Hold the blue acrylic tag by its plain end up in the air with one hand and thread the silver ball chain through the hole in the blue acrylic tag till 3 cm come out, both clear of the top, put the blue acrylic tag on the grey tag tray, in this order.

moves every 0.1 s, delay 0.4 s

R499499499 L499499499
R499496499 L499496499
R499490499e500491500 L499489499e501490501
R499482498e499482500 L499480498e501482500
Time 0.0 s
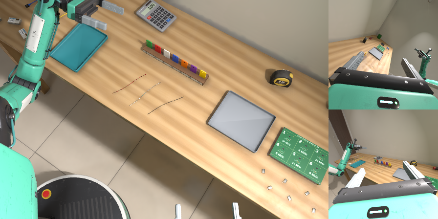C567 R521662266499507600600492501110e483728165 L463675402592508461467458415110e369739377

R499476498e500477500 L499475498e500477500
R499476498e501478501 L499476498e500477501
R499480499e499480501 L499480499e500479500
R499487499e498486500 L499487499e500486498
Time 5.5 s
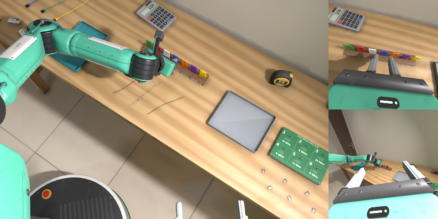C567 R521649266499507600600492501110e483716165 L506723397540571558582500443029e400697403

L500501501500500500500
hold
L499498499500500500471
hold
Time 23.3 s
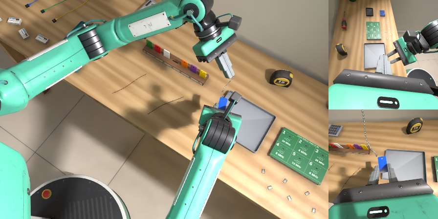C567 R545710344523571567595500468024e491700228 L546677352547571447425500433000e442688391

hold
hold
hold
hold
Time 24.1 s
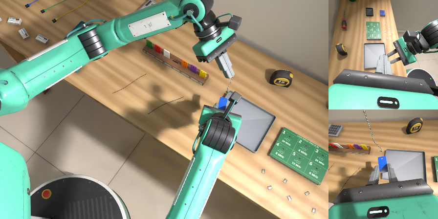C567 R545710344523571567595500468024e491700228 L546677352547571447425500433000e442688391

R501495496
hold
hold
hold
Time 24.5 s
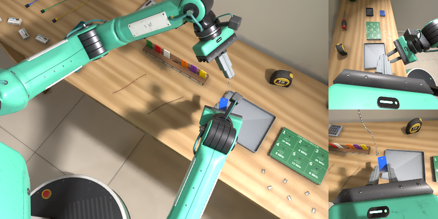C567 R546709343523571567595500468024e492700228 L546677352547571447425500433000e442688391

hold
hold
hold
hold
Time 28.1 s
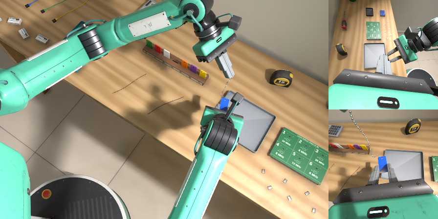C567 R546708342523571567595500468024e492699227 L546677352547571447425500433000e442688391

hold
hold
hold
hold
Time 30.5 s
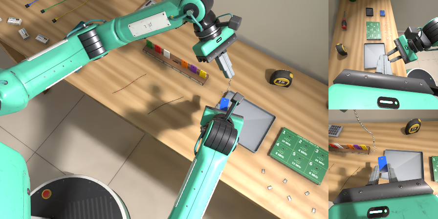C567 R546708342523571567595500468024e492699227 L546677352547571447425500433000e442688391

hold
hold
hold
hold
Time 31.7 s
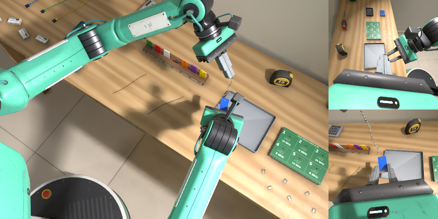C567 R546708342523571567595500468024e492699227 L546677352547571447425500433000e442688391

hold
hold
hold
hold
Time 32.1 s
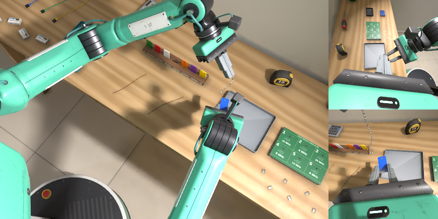C567 R546708342523571567595500468024e492699227 L546677352547571447425500433000e442688391

hold
hold
hold
hold
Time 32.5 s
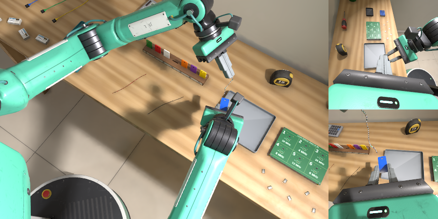C567 R546708342523571567595500468024e492699227 L546677352547571447425500433000e442688391

hold
hold
hold
hold
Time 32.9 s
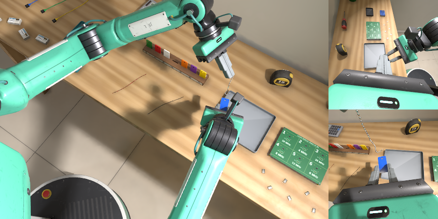C567 R546708342523571567595500468024e492699227 L546677352547571447425500433000e442688391

hold
hold
hold
hold
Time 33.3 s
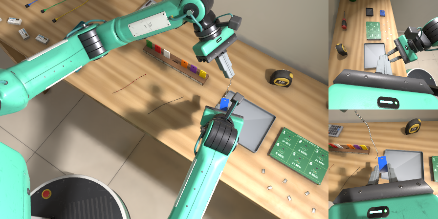C567 R546708342523571567595500468024e492699227 L546677352547571447425500433000e442688391

hold
hold
hold
hold
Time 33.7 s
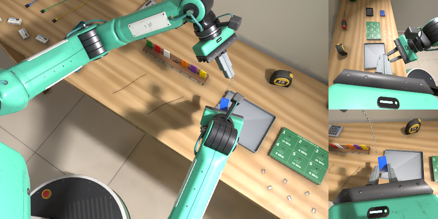C567 R546708342523571567595500468024e492699227 L546677352547571447425500433000e442688391

hold
hold
hold
hold
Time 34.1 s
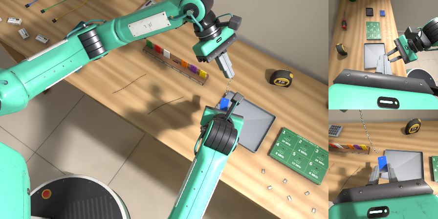C567 R546708342523571567595500468024e492699227 L546677352547571447425500433000e442688391

hold
hold
hold
hold
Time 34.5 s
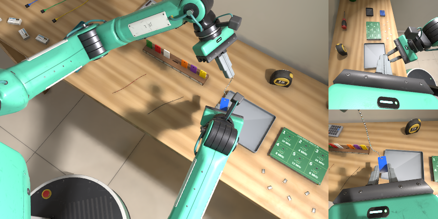C567 R546708342523571567595500468024e492699227 L546677352547571447425500433000e442688391

hold
hold
hold
hold
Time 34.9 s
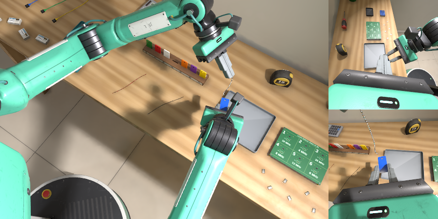C567 R546708342523571567595500468024e492699227 L546677352547571447425500433000e442688391

hold
hold
hold
hold
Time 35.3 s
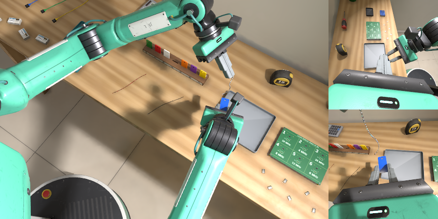C567 R546708342523571567595500468024e492699227 L546677352547571447425500433000e442688391

hold
hold
hold
L499498499503500503500
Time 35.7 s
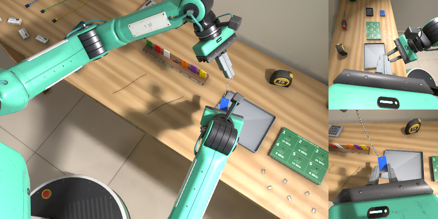C567 R546708342523571567595500468024e492699227 L546677352547571447425500433000e442688391

L499498499507500506500
L499497499509500508500
L498498499510500509500
L498498499511501510500
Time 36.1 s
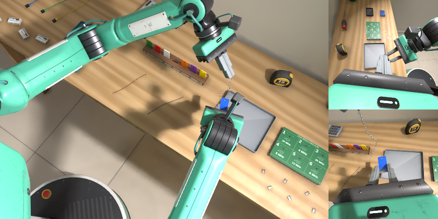C567 R546708342523571567595500468024e492699227 L546677352547571447425500433000e442688391

L499498499512501511500
L499497498513500511500
L498497498513500510500e517477493
L498497498512500510500e514474495
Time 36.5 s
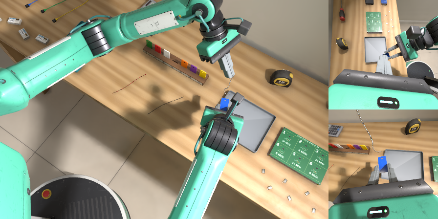C567 R546708342523571567595500468024e492699227 L546676352537583458425500433000e447682390

L498497500511500509500e511472497
L499497500510500508500e511472496
L499498499508500507500e510477495
R499499498 L499498498504500504500
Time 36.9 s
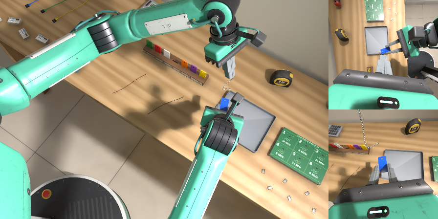C567 R546709342523571567595500468024e492699228 L546676352523594474425500434000e455673387

hold
hold
hold
L499499499
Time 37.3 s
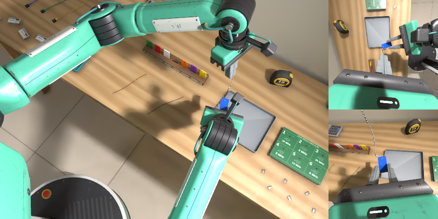C567 R546709342523571567595500468024e492699228 L546676352512598487425500434000e459661386

hold
hold
hold
hold
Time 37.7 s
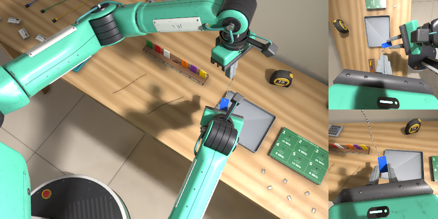C567 R546708342523571567595500468024e492699227 L546675352512598487425500434000e459661386

hold
hold
hold
hold
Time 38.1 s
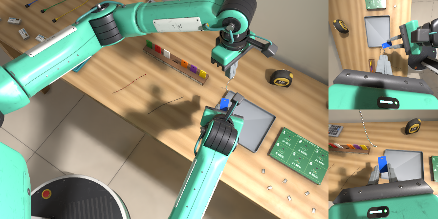C567 R546708342523571567595500468024e492699227 L546675352512598487425500434000e459661386

hold
hold
hold
hold
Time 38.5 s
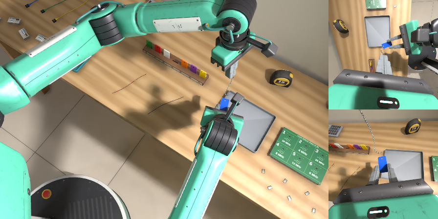C567 R546709342523571567595500468024e492699227 L546675352512598487425500434000e459661386

hold
hold
hold
hold
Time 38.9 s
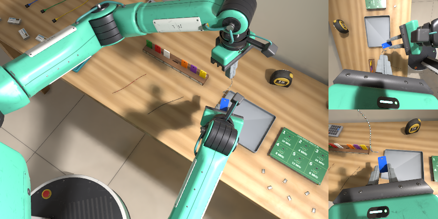C567 R546709342523571567595500468024e492699227 L546675352512598487425500434000e459661386

hold
hold
hold
hold
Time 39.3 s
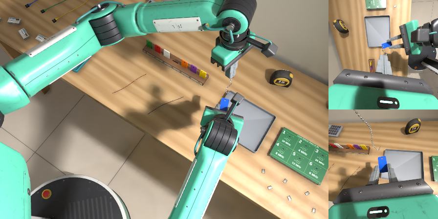C567 R546709342523571567595500468024e492699227 L546675352512598486425500434000e459661386

hold
hold
hold
hold
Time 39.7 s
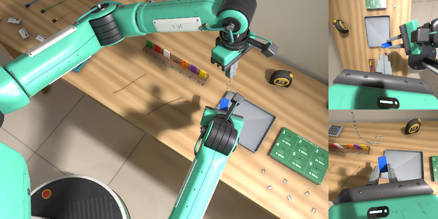C567 R546709342523571567595500468024e492699227 L546675352512598487425500434000e459661386

hold
hold
hold
hold
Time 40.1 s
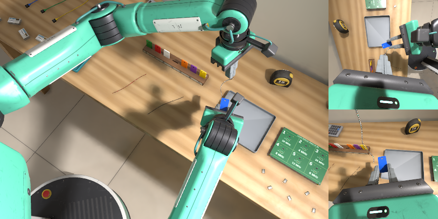C567 R546708342523571567595500468024e492699227 L546675352512598487425500434000e459661386

hold
hold
hold
hold
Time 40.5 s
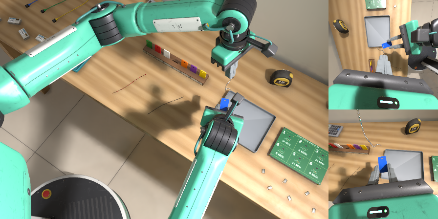C567 R546708342523571567595500468024e492699227 L546675352512598486425500434000e459661386

hold
hold
hold
hold
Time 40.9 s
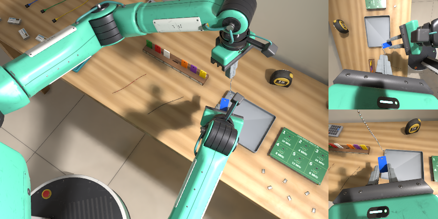C567 R546709342523571567595500468024e492699227 L546675352512598486425500434000e459661386

hold
hold
hold
hold
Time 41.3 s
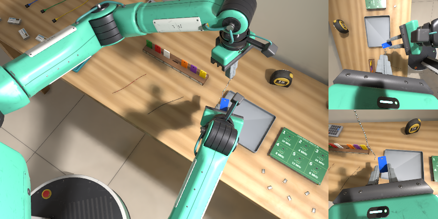C567 R546708342523571567595500468024e492699227 L546675352512598487425500434000e459661386

hold
hold
hold
hold
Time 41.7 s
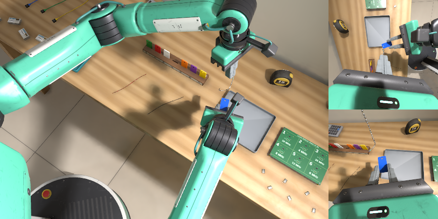C567 R546708342523571567595500468024e492699227 L546675352512598486425500434000e459661386

hold
hold
hold
hold
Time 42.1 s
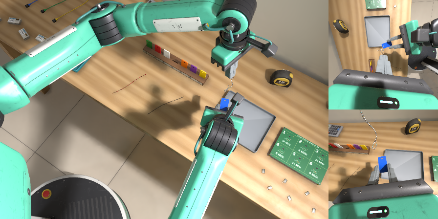C567 R546709342523571567595500468024e492699227 L546675352512598486425500434000e459661386

hold
hold
hold
hold
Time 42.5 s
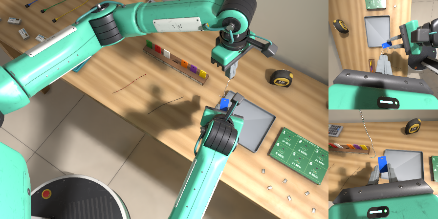C567 R546708342523571567595500468024e492699227 L546675352512598486425500434000e459661386

hold
hold
hold
hold
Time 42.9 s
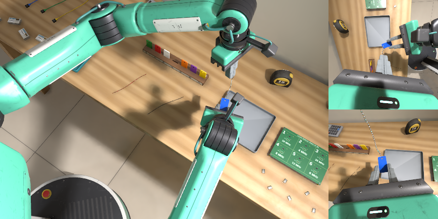C567 R546708342523571567595500468024e492699227 L546675352512598487425500434000e459661386

hold
hold
hold
hold
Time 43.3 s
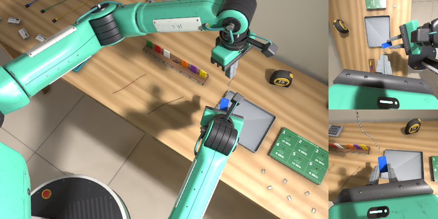C567 R546708342523571567595500468024e492699227 L546675352512598487425500434000e459661386

hold
hold
hold
hold
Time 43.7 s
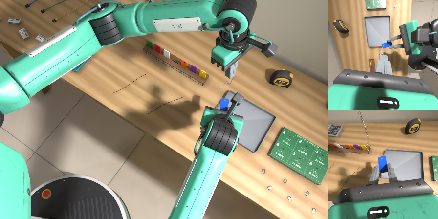C567 R546708342523571567595500468024e492699227 L546675352512598487425500434000e459661386

hold
hold
hold
hold
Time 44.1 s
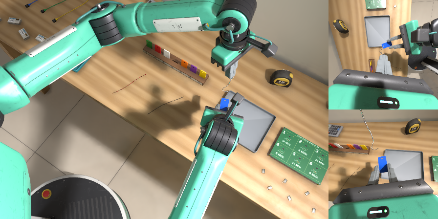C567 R546708342523571567595500468024e492699227 L546675352512598486425500434000e459661386

hold
L493502502501497501500e495497505
L487505506501494501500e487493513
L480507511500491501500e479491520
